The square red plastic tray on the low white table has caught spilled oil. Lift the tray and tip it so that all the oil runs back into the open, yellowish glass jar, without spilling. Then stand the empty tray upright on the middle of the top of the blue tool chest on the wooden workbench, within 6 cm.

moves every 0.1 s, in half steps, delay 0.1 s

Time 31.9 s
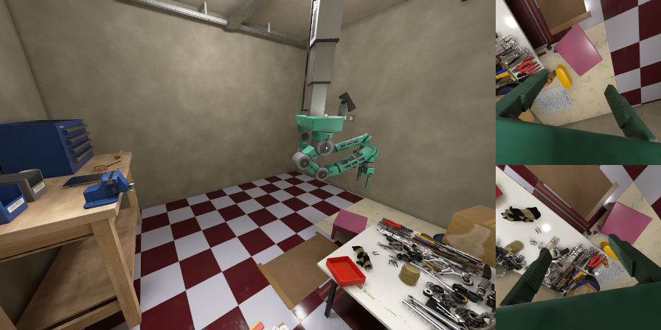C519 R717640532500600500507500600104e628613526 L763631617500600500507500600104e674597634

B503501516
hold
hold
hold
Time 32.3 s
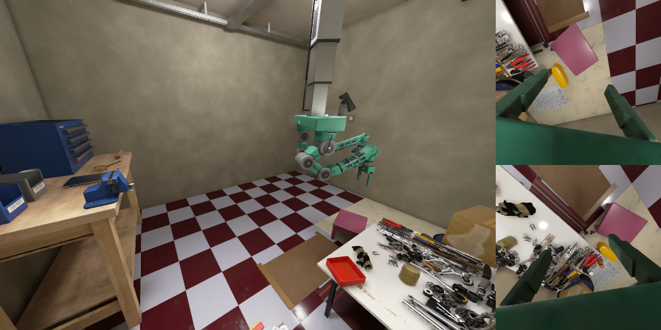C519 R720640536501600500503500600104e633613526 L762631622500600500504500600104e673597637

hold
hold
hold
R500504500 L500504500
R500516500e500516500 L500516500e500516500
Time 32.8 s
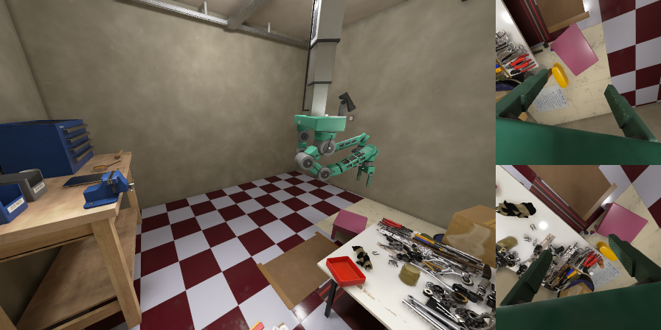C519 R720640536501600500504500600104e632613526 L762631622500600500504500600104e673597637

R500530500e500530500 L500532500e500532500
R498546500e500544500 L500546500e500544500
R498556500e500554500 L500554500e498550500
R500556500e500554500 L500554500e498552500
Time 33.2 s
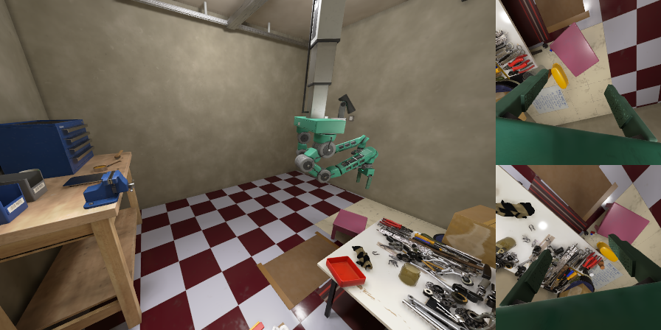C519 R720644536501600500504500600104e632619526 L762636622500600500504500600104e673602637

R500552500e500552500 L500552500e500552500
R500548500e500548500 L500548500e500550500
R500548500e500548500 L500546500e500548500
R500548500e500548500 L500548500e500548500
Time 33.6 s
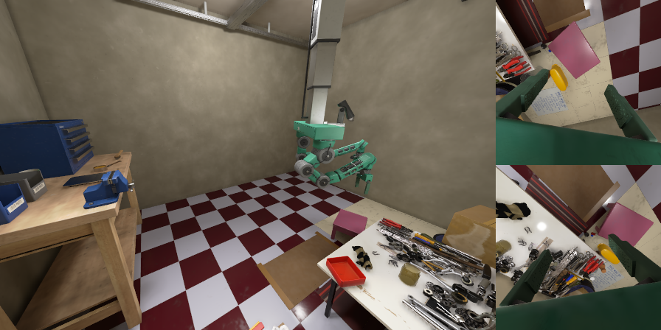C519 R719655536501600500504500600104e632629526 L762647622500600500504500600104e673612637

R500546500e500546500 L500546500e500546500
R500546500e500546500 L500548500e500546500
R500544500e500544500 L500544500e500544500
R500544500e500544500 L500542500e500544500
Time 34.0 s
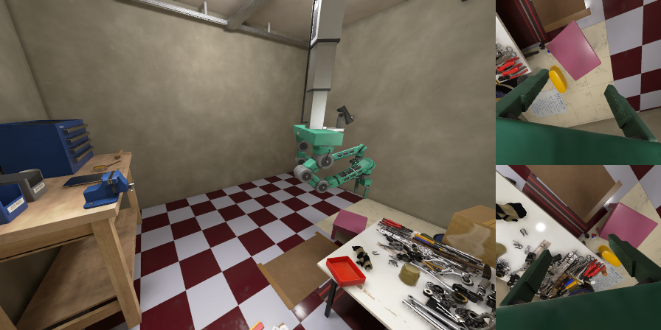C519 R719666536501600500504500600104e632639526 L762657622500600500504500600104e673622637

R500538500e502540500 L500538500e502542500
R500526500e502530502 L500526500e502532498
Re502514502 Le502516500
hold
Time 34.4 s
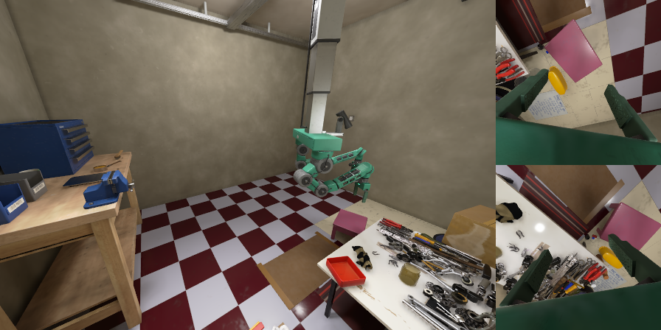C519 R719673536501600500504500600104e632647526 L762665622500600500504500600104e673630637

hold
hold
hold
R500502498500500500460
R492504486500500498460
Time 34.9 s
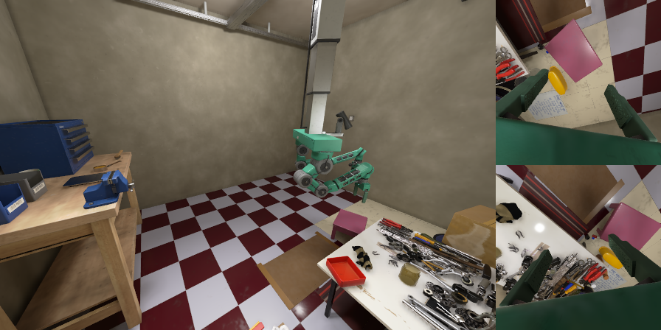C519 R719674536501600500504500600104e632647526 L762665622500600500504500600104e673630637

R481508468500498498460
R463514443500496496500
R451518423500496494460
R442522411500496492460
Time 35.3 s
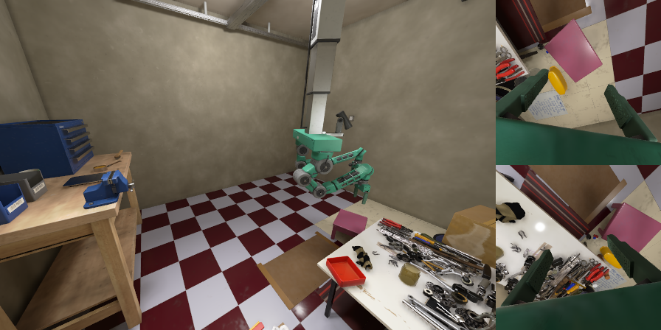C519 R716675530502600500502500600096e628649526 L762665622500600500504500600104e673630637

R440524405500496492460
R440524403500496494500
R440524403500496494500e453520535
R440524403500494494500
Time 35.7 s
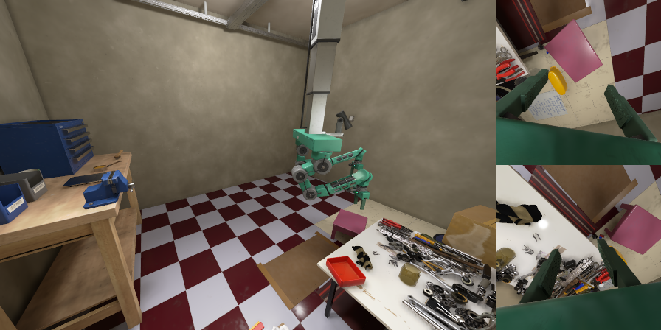C519 R704679512508600501499499600060e614654529 L762665622500600500504500600104e673630637

R438524403500494492500
R438520403498496492500
R440524403498496492500
R440524403500496494500
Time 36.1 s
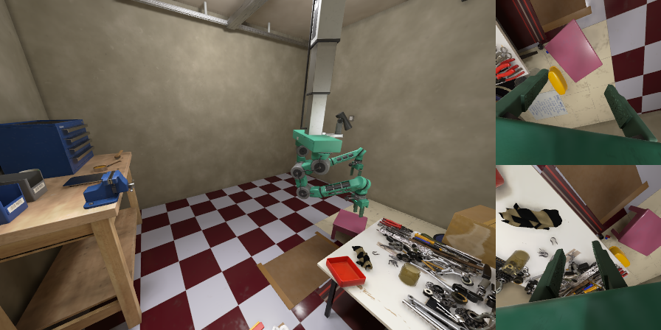C519 R692684493514599502496499600047e609657538 L762665622500600500504500600104e673631637

R440524401500496494500
R440522401498494492500
R440524401498494492500
R440524403500496492500
